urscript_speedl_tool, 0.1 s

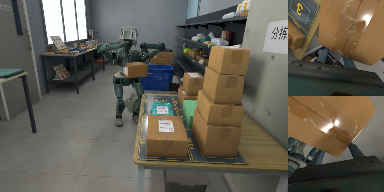R -181 354 1925, -4 100 2, -35 0 -94, 73. L 41 359 1947, 20 93 -32, -40 37 84, 44. Base. Camera 1307, 1 34 94, 100 -3 0

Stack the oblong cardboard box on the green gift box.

speedl(in_tool([0.000, 0.000, 0.000, 0.00, 0.00, 0.00]), a=5) # right
rq_move(96) # right
speedl(in_tool([0.000, 0.000, 0.000, 0.00, 0.00, 0.00]), a=5) # left
rq_move(153) # left
set_base([0.030, -0.013, 0.02])
